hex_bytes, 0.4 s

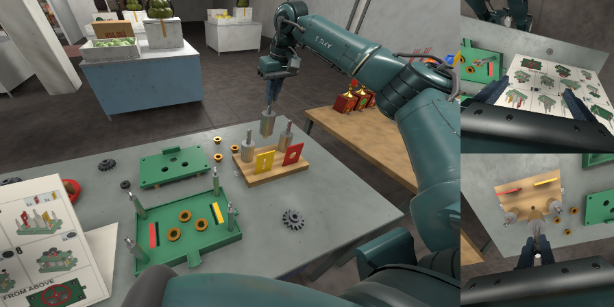R 134 243 552, -5 99 12, -93 0 -36, 13. L -378 244 63, -1 100 -1, -94 -1 -35, 110. Base. Head -21 41. Camera 1314, 0 66 75, 100 0 0

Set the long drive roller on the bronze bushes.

664B2340F800800800FFF800800800800800800000800800800800800
